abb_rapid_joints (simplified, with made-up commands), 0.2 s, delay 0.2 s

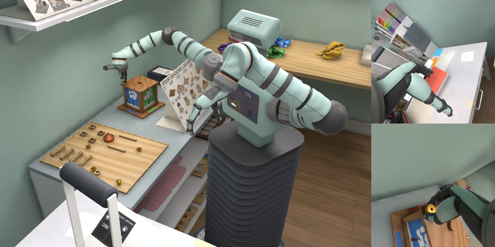R joints 82 104 -111 74 -126 92 -92, 280 -741 172, 0 0 -100, -59 -81 0, 17, tips 12 26 104, 20 54 105, 6 56 106. L joints 114 80 -65 97 131 -113 82, 471 259 512, 0 0 -100, -100 0 0, 81, tips 13 10 103, 18 -89 104, 3 -90 105. Torso joints 309. Base. Camera 952 886 1036, -46 -69 -55, -83 55 0
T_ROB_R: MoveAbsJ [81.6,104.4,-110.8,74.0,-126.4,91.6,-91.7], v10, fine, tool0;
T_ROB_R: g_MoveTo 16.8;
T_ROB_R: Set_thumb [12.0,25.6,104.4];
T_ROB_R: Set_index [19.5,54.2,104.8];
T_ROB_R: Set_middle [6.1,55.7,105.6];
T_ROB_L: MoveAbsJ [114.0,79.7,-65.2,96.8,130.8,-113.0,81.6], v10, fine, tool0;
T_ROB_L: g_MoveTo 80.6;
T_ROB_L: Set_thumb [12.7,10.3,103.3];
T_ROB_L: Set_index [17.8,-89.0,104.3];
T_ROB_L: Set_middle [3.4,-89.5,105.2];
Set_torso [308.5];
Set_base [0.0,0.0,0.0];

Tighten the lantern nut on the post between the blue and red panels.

T_ROB_R: MoveAbsJ [82.7,92.5,-118.0,52.8,-115.6,107.7,-87.2], v500, fine, tool0;
T_ROB_R: g_MoveTo 3.4;
T_ROB_R: Set_thumb [12.0,24.6,104.4];
T_ROB_R: Set_index [19.5,55.2,104.8];
T_ROB_R: Set_middle [6.0,56.7,105.6];
T_ROB_L: MoveAbsJ [114.2,79.9,-65.1,96.9,131.2,-113.3,81.7], v10, fine, tool0;
Set_torso [307.6];
Set_base [-0.1,0.0,0.0];
